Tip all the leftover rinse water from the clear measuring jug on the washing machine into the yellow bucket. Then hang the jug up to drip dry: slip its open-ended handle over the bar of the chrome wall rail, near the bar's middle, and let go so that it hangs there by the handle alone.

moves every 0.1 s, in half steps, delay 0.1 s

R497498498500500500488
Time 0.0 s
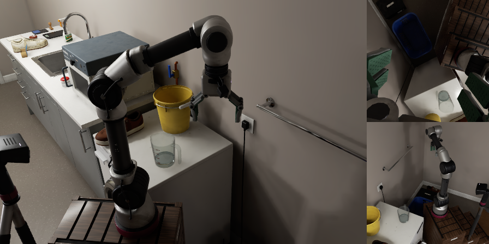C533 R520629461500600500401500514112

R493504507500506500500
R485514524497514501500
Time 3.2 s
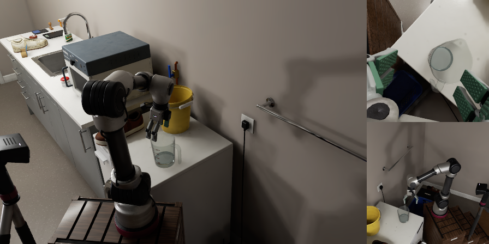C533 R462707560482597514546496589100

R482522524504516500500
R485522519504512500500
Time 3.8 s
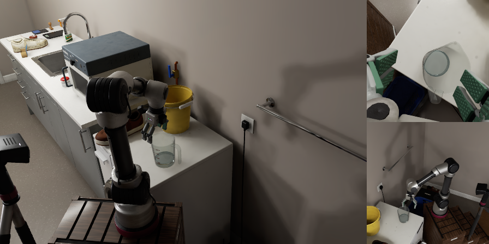C533 R458713565484597518556494583100

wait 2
R499494497
hold
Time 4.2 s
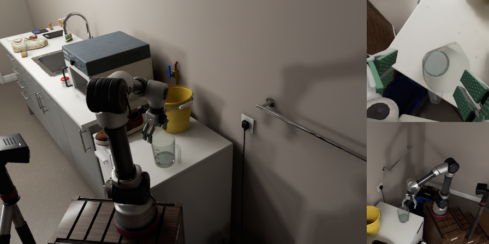C533 R458713565484597518556494583100

hold
hold
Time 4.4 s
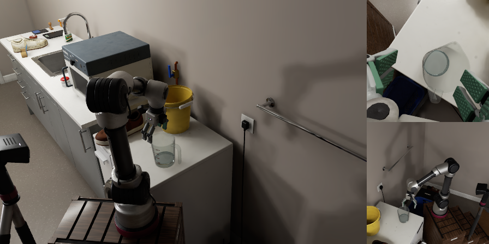C533 R458712565484597518556494583100

R497524505500498500460
R495550511502498501460
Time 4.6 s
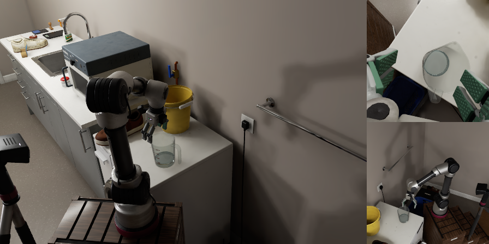C533 R458713565484597518556494583100

R495562511502500501460
R495556504502500501500
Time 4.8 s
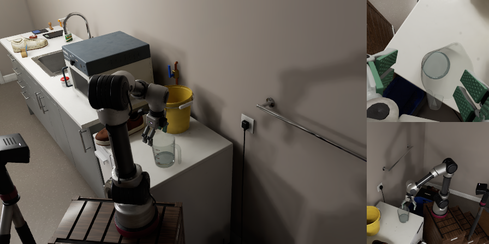C533 R458719567483597518555494583100

R497554501
R498552499500500500460
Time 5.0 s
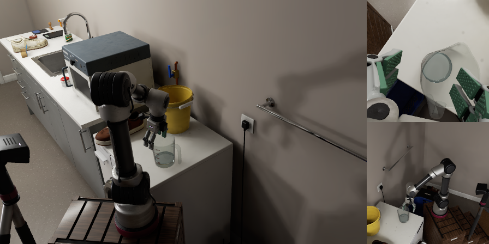C533 R458725567483597518555494583078

R499546497500500500481
R499538497
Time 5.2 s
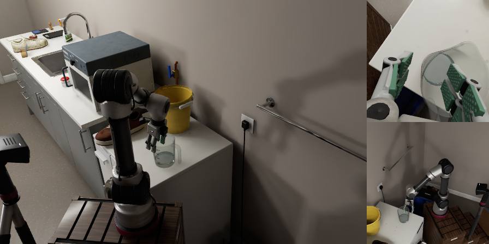C533 R458731567483597518555494583060

R499520497
R499506497
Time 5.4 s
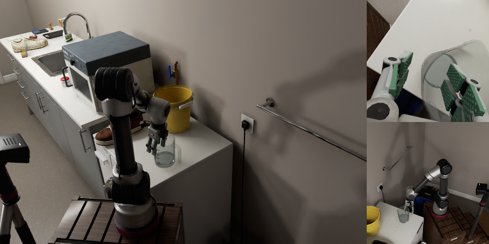C533 R458735567483597518555494583059

hold
R498498499500500500460
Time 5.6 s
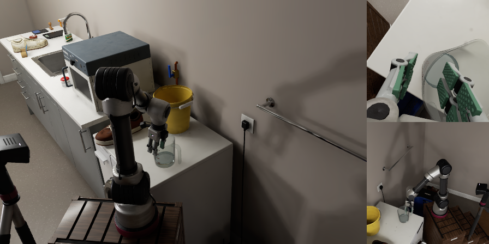C533 R458735567483597518555494583046

R498496499500500500460
R498496499500500500466
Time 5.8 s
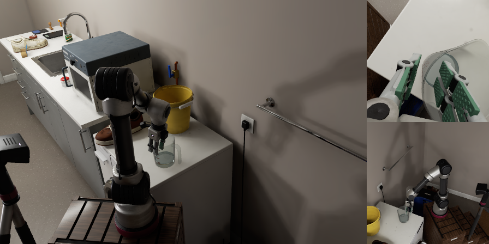C533 R458735567483597518555494583023

hold
hold
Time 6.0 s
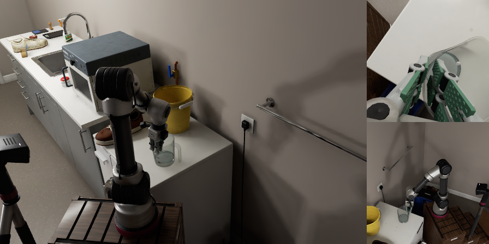C533 R458735567483597518555494583011

R499496497
hold
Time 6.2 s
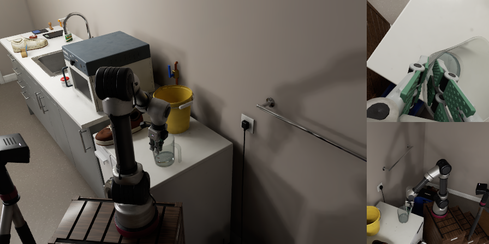C533 R458735567482597518555495583011

hold
hold
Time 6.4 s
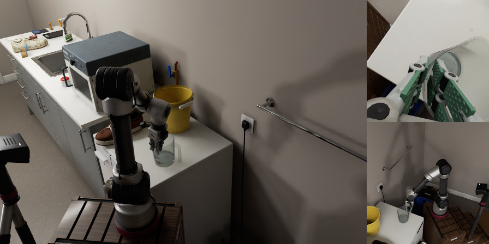C533 R458735567482597518555495583011

hold
R499484497
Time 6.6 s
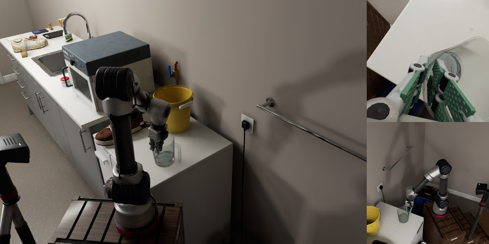C533 R458735567482597518555495583010

R499470497
R498450499
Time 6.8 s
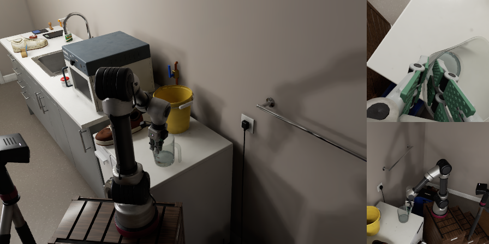C533 R458734567482597518555495583010

R498436499
R499432497
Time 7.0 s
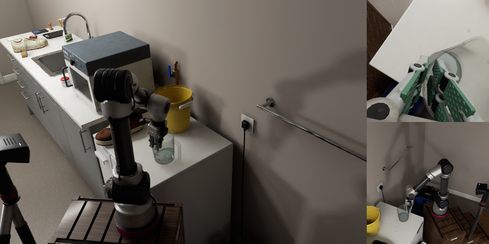C533 R458729567482597518555495583010

R501442498
R501464498
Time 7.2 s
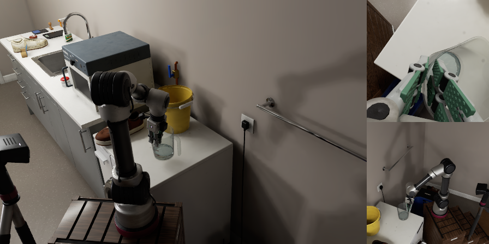C533 R458722567482597518555495583010

hold
R498494499
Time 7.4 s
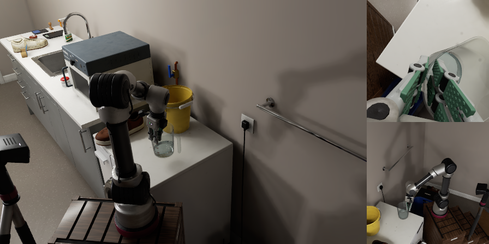C533 R458720567482597518555495583010

hold
hold
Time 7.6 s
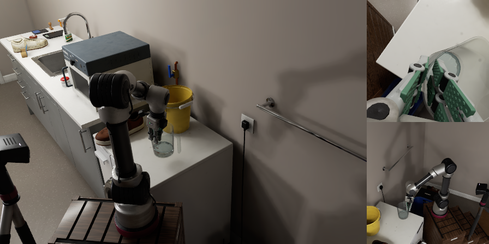C533 R458720567482597518555495583010

hold
hold
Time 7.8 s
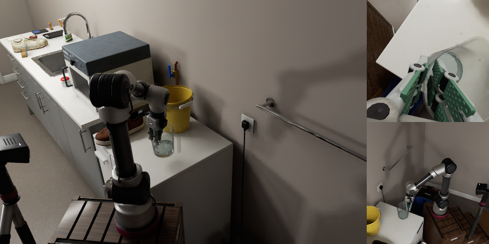C533 R458720567482597518555495583010

hold
R499496497504500498500
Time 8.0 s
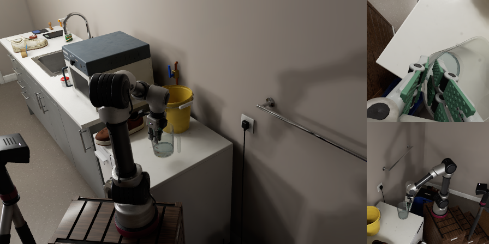C533 R458720567482597518555495583010

hold
R499494497501500498500
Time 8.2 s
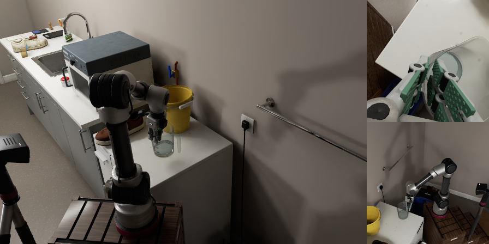C533 R458720567483597519555494583010

hold
hold
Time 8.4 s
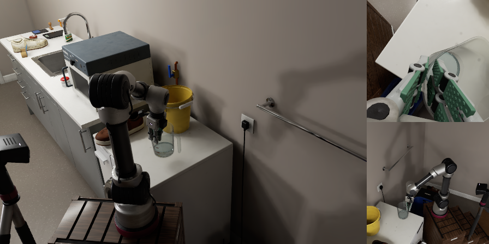C533 R458720567483597518555494583010

hold
hold
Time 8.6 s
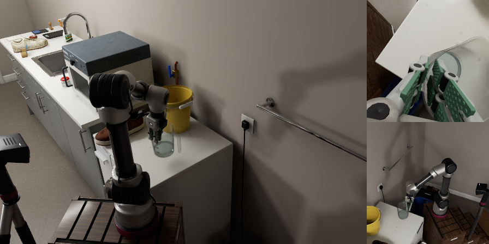C533 R458720567483597518555494583010

hold
hold
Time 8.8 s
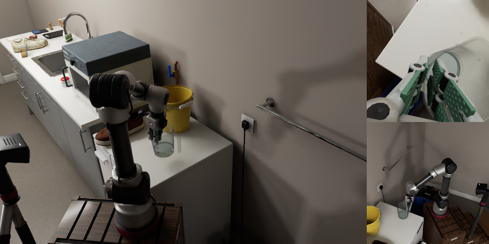C533 R458720567483597518555494583010

hold
hold
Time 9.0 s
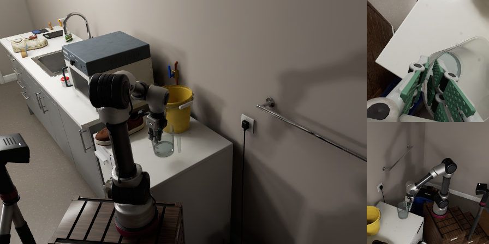C533 R458720567483597518555494583010

hold
hold
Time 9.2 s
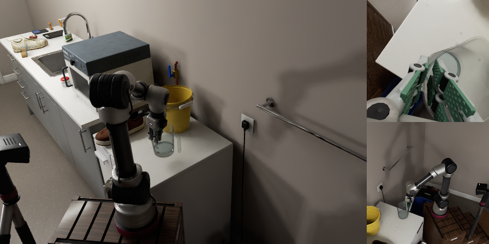C533 R458720567483597518555494583010

hold
hold
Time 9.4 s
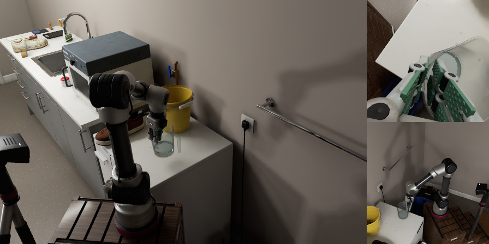C533 R458720567483597518555494583010

hold
hold
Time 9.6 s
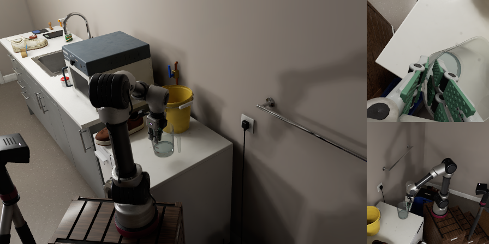C533 R458720567483597518555494583010

R511482516499498494500
R522468536496496488500
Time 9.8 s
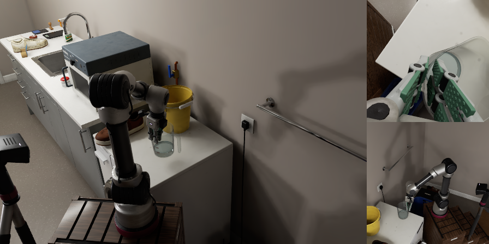C533 R458719567483597518555494583010

R534458555492494483500
R539454561491492480500
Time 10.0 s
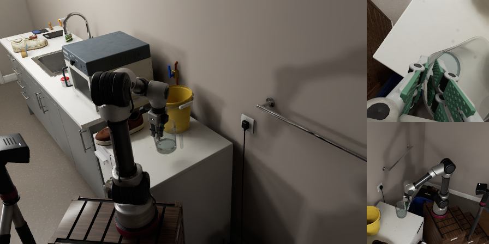C533 R461716572488598515553494584010

R547450571491490477500
R553446577490488475500
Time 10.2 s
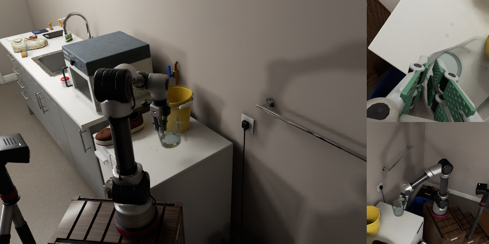C533 R466712578494599510550494586010

R557444582490488472500
R557442582489488469500
